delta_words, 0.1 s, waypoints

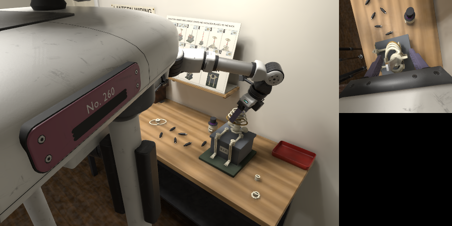R 270 498 835, -37 90 24, 68 9 73, 73. Base. Camera 1482, -1 50 87, 100 2 0

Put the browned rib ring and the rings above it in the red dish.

R right 1 down 5 near 1 cw 1 B500500500
